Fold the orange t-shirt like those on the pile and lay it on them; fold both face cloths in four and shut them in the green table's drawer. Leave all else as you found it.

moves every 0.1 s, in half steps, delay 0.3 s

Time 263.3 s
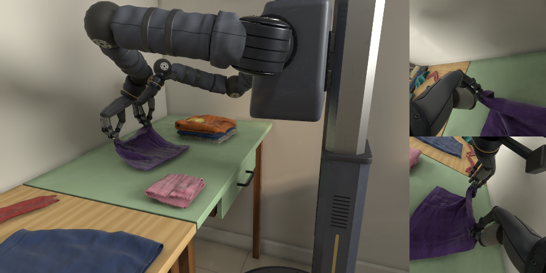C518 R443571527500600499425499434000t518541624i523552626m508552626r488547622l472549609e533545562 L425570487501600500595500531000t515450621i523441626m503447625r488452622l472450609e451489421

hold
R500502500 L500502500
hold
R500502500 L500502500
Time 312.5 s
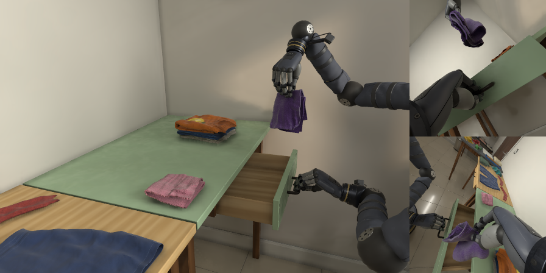C518 R573542498500600500433500426004t515535625i521553626m509554627r487548622l473549609e639551529 L578619476420547536543588480000t515456623i521448625m504453623r487452621l472443609e593607380

L535496485t505465479e525520492
L535496485e527520491
L535496485e527518491
L535496485t505465480e527518491
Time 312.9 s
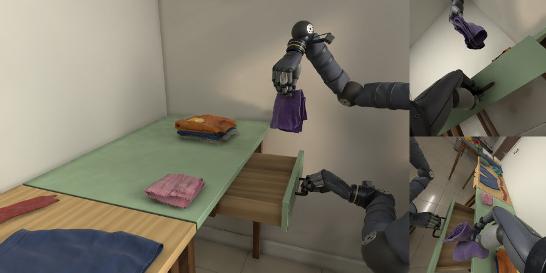C518 R573542498500600500433500426004t515535625i521553626m509554627r487548622l473549609e639551529 L584619474420547536543588480000t515456623i520448625m504453623r487452621l472443609e595608380

L535498485e528518490
L535498485e530518489
L529498488e523514492
Le514508498
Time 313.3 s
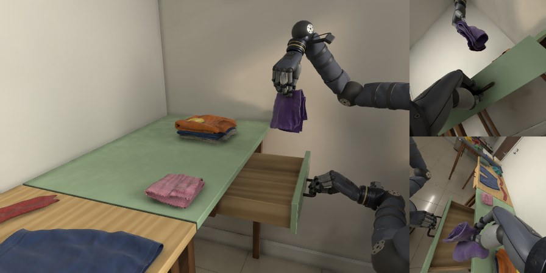C518 R573542498500600500433500426004t515535625i521553626m509554627r487548622l473549609e639551529 L590619471420547536543588480000t515456623i520448625m504453623r487452621l472443609e600612377

hold
hold
Lt505467481i499521489r501505497
Lt502483493i499511496m500503499r501503499l501503499
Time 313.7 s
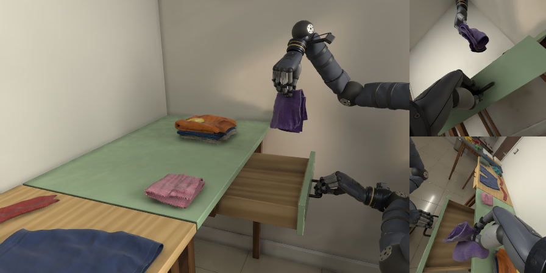C518 R573542498500600500433500426004t515535625i521553626m509554627r487548622l473549609e639551529 L593619470420547536543588480000t515456623i520448625m504453623r487452621l472443609e604614376

L506498498t500501500i500499500m500499500r501500500l500499500
Lt500502500i500498500m500498500r500498500l500498500
L504498498t500502500i500498500m500497500r500497500l500497500
Lt500503500i500497500m500496500r499496500l500497500
Lt500508500i500492500m500491501r499485501l500493500
Lt500516500i500486499m500484501r500483499l500491500
Lm500484502r501488499l500491500
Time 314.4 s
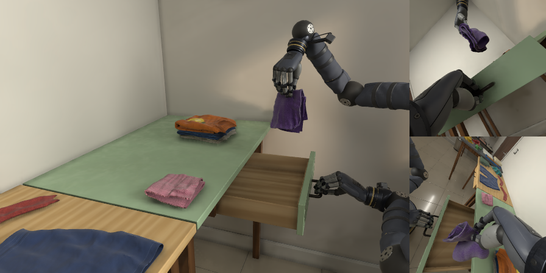C518 R573542498500600500433500426004t515535625i521553626m509554627r487548622l473549609e639551529 L593618470420547536543588480000t515459624i520445626m504450623r487448622l472440609e604614376

Li501492500r501493499l500494500
hold
hold
Lt500501501m500499500
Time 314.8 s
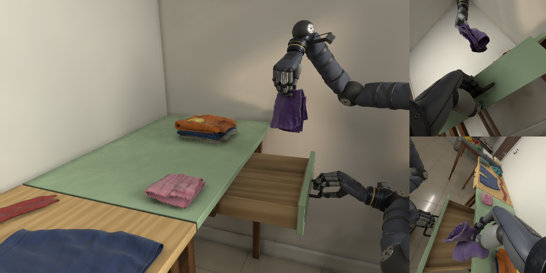C518 R573542498500600500433500426004t515535625i521553626m509554627r487548622l473549609e639551529 L593618470420547536543588481025t515473624i520432625m504434625r488432621l472430610e604615376

hold
R501502502 L515492494e515510494
R500506504502496499500 L535480485e533518486
R499512509502490499500e506496504 L531466485498500494500e526514489
R500518511502488499500e512496508 L507452491494500485500e506502500
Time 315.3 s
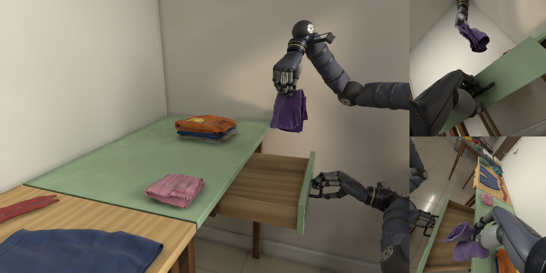C518 R573542498500600500433500426004t515535625i521553626m509554627r487548622l473549609e639551529 L594618469419547536543588481030t515476625i521431625m504431625r488430621l472429610e604615376

R498522516501488497500e512498508 L491444495491500478500e495496509
R497524514499488498500e509500505 L488442498490500476500
R497522514500488500500e509500505 L488442498488500477500
R499522513502488499500e509498505 L488442497489500479500
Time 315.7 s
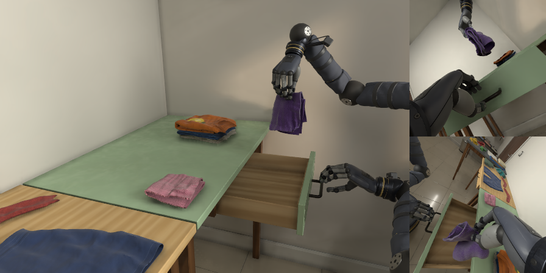C518 R573545500501600501439501421004t516535625i521553626m509554627r487548622l473549609e641550530 L598610467423554534550584478030t515476625i521431625m504431625r488430621l472429610e609617374

R499522513502490499500e506500504 L479448487489506479500
R498520512502492499500 L464458472488518481500
R498520510504492498500 L455462460487524484500
R499520507504494498500 L454462459487526486500e443480457
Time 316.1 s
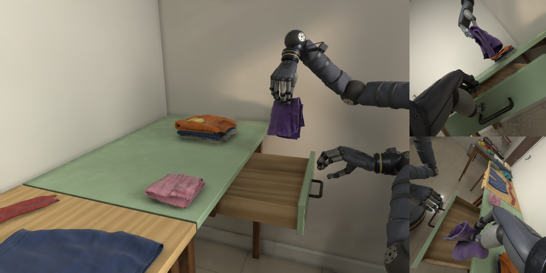C518 R573550504501600501446502416004t516535625i521553626m509554627r487548622l473549609e643550531 L596598466435570529563571471030t515476625i521431625m504431625r488430621l472429610e608615379

R499520507502494499500 L457464460487526486500e435470458
R498520510502494499500 L457464460487526486500e441470458
R498520510502492499500 L455464460487526484500e449472461
R499520509502492499500e503500503 L455464460485526485500e452470464
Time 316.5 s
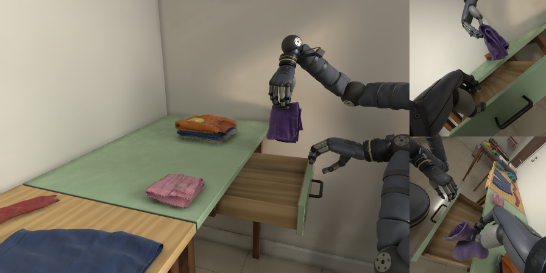C518 R572555506502600503451504413004t516535625i521553626m509554627r487548622l473549609e643552531 L587590458450580532565559452030t515476625i521431625m504431625r488430621l472429610e599613372

R499520509504494498500e506496504 L458466461485526485500e455466465
R499520509504494498500e506494504 L458466461487526484500
R499520509502492499500e503496503 L458466461487526484500
R498520510502492499500 L456466462487526484500
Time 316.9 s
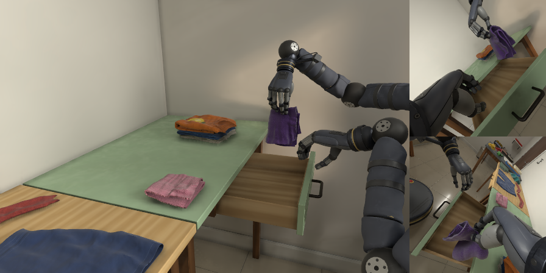C518 R572559508502600505456505411004t516535625i521553626m509554627r487547622l473549609e644553531 L577582449466589531560546434030t515476625i521431625m504431625r488430621l472429610e587606364

R499518507502494499500 L459470465486528487500
R500516504502496499500 L466476466484528494500
R500514504 L470480469483528496500
R500514504502498499500 L470482469484528498500
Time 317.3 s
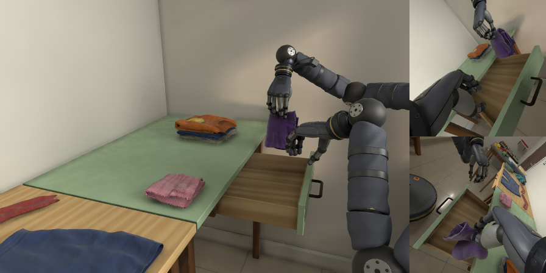C518 R572564510503600507460507408004t517535625i521553626m509554627r487547622l473549609e645552531 L568575440482595527550532419030t515476625i521431625m504431625r488430621l472429610e577598356

R498514505502496499500 L468484470484528498500
R497514503502496499500 L468484470484528498500
R499512503502496499500 L468482470484528498500
R500512504500496500500 L468482470482528499500
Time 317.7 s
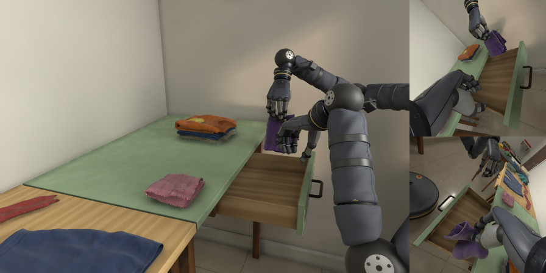C518 R572567511503600508463508408004t517535625i521553626m509554627r487547622l473549609e645553531 L561571433490598518531520407030t515476625i521431625m504431625r488430621l472429610e571590351

R500512504500496500500 L468482470482526499500e475450482
R500514504 L468484470484526498500e476442473
R500514504502496499500 L470484469484528498500e478440474
R500514504502496499500 L470482469484528498500e481442480
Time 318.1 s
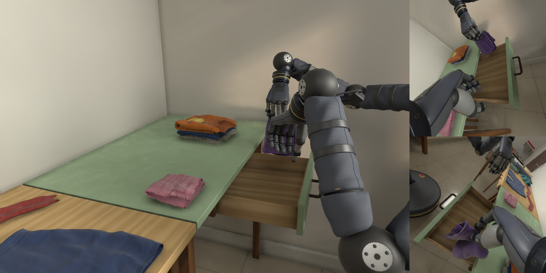C518 R571570512503600508465509407004t517535625i521553626m509554627r487547622l473549609e644554531 L554567426494600507511508401030t515476625i521431625m504431625r488430621l472429610e566582348

R500514504502496499500 L468482470484528498500e483442485
R500514504 L468482470484528498500e486442487
R500512504502496499500 L470482469484526498500e488446492
R500512504 L470484469484526498500e490446496
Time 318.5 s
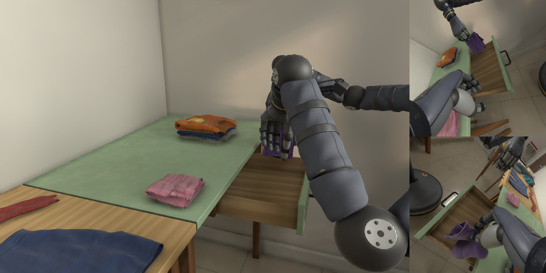C518 R571574513503600509468510406004t517535625i521553626m509554627r487547622l473549609e644555531 L547563419495600496489495401030t515476625i521431625m504431625r488430621l472429610e561569343

R499510503 L478488479488520498500e492458501
L490494491496510500500
L499498498
hold
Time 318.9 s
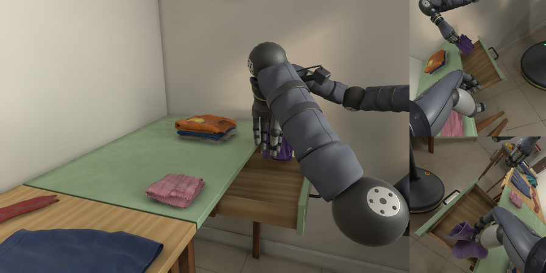C518 R571576514504599510470511405004t517535625i521553626m509554627r487547622l473549609e644556531 L541560412495599485470484406030t515476625i521431625m504431625r488430621l472429610e559556341

hold
hold
hold
hold
